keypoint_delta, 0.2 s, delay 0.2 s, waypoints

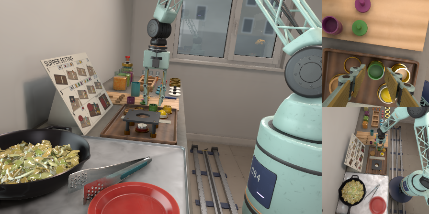R -9 317 1185, 0 100 0, 100 0 -6, 52. Base. Camera 385, 2 28 96, 100 -9 0

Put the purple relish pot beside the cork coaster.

R483480516500500501500500500 B500500500
